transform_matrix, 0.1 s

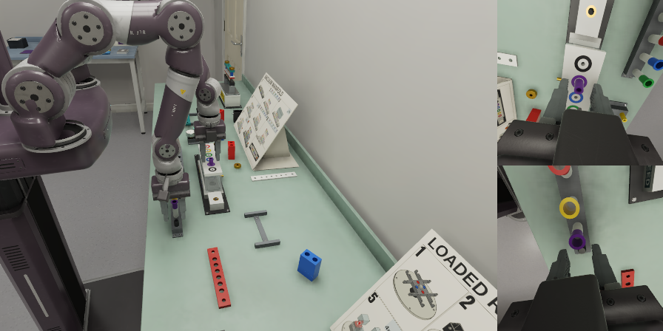R 283 -198 863, 0 0 -100, 99 -10 0, 36. L 431 -21 927, 0 0 -100, -99 10 0, 36. Base. Camera 241 -871 1436, 31 79 -53, 94 -34 4
right matrix: 0.104 0.995 0.003 0.283 0.995 -0.104 0.002 -0.198 0.003 0.003 -1.000 0.863; gripper: 0.036
left matrix: -0.100 -0.995 0.000 0.431 -0.995 0.100 0.003 -0.021 -0.003 0.000 -1.000 0.927; gripper: 0.036
base: 0.000 0.000 0.000

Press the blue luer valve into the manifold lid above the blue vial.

right matrix: 0.104 0.995 0.003 0.284 0.995 -0.104 0.002 -0.198 0.002 0.003 -1.000 0.863
left matrix: -0.100 -0.995 -0.001 0.420 -0.995 0.100 0.003 0.005 -0.003 0.001 -1.000 0.944
